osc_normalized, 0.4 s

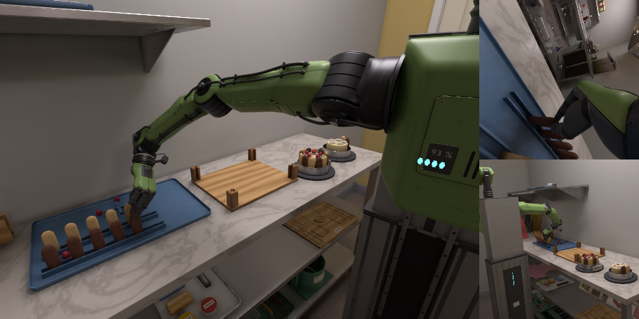R 291 -649 911, 56 -11 -82, 19 98 1, 0, tips 15 34 124, 16 55 126, 6 43 66, -10 41 58. Base. Camera 527 -15 1323, -68 -62 -39, -66 75 -3

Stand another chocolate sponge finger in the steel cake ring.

[0.001, 0.000, 0.275, 0.000, 0.000, 0.000, 1.00, 0.000, 0.000, 0.000, 0.000, 0.000, 0.000, 0.001, 0.008, -0.016, 0.000, 0.005, -0.010, 0.000, 0.000, 0.000]
